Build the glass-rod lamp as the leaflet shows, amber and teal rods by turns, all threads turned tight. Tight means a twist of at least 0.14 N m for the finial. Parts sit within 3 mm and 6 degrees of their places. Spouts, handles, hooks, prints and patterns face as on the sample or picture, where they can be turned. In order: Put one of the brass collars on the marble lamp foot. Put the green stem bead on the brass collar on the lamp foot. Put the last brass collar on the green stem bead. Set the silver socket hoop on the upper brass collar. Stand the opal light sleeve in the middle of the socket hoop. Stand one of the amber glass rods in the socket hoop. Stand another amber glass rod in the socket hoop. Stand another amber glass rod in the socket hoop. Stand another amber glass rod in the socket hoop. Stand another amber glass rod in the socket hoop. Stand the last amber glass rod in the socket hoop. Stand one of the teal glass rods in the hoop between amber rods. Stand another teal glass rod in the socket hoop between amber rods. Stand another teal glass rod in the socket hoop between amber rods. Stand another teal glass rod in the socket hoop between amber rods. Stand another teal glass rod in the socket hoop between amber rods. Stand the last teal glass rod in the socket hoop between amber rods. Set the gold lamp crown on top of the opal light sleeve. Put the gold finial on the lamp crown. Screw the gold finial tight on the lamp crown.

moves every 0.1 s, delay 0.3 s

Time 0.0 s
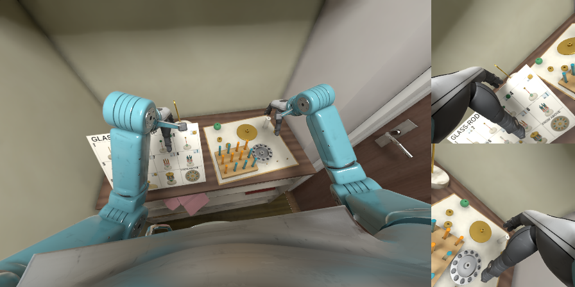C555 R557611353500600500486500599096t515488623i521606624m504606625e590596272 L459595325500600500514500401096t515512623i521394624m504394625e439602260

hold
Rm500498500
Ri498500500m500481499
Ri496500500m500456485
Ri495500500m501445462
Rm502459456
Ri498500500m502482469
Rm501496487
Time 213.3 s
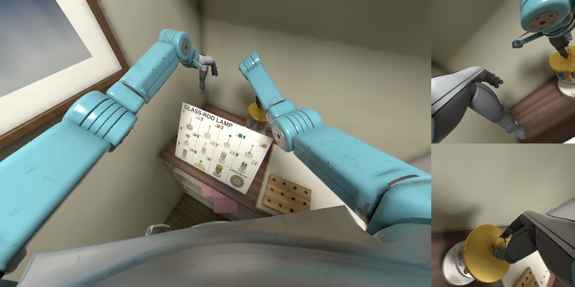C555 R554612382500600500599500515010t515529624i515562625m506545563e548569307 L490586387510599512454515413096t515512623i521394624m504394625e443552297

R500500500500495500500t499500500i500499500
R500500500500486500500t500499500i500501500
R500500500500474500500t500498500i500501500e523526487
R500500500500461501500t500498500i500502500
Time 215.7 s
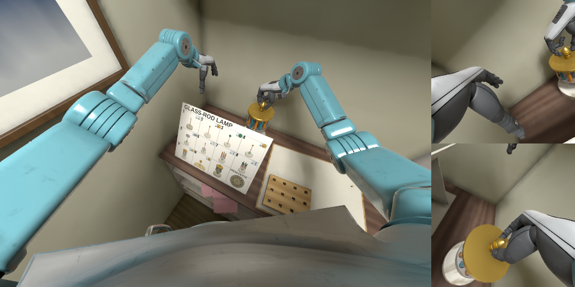C555 R553612382501600500459501591010t516529624i516564625m507544573e584581294 L490586387510599512454515413096t515512623i521394624m504394625e443552297

R500500500500556499500m500500497
R500500500500556499500
R500500500500555499500i503484495m500500497
R500500500500550499500
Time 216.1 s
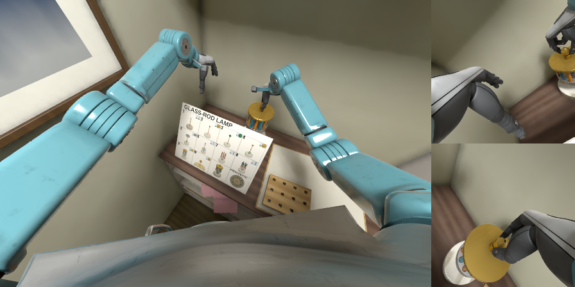C555 R554612382500600500539501592010t515529624i515563625m507544569e571584296 L490586387509599512454515413096t515512623i521394624m504394625e443552297

R500500500500545499500m500500497
R500500500500535500500
R500499500500518500500t502518495m500500497
Rt503515496i502486496m500501498
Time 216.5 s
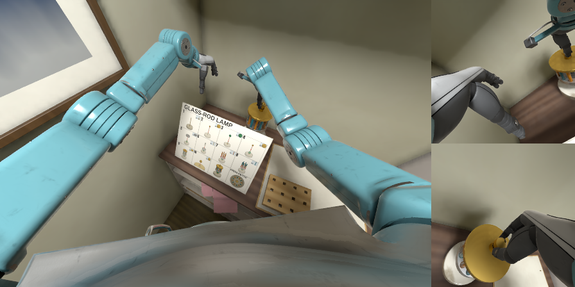C555 R554612382500600500592500538010t515529624i516563625m507544566e553574305 L490586387510599512454515413096t515512623i521394624m504394625e443552297

Rt502509498i501491498
Rt502507498i500494498
R500500500500499500500t501504499i500496499
R500500500500498500500t499501500i500499500
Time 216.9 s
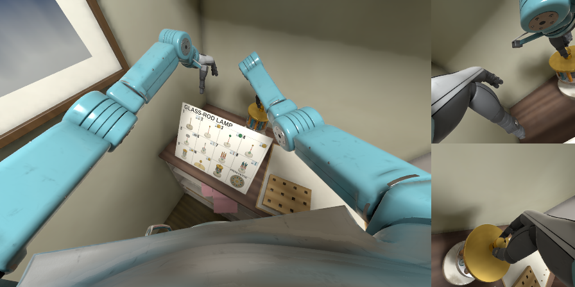C555 R554612382500600500599500515010t515529624i516564625m507545563e549569307 L490586387510599512454515413096t515512623i521394624m504394625e443552297

R500500500500492500500t499500500i501500500
R500500501500481500500t500499500i501501500
R500501501500468500500t500498500i501502500
R501501500500456500500t500497500i500503500
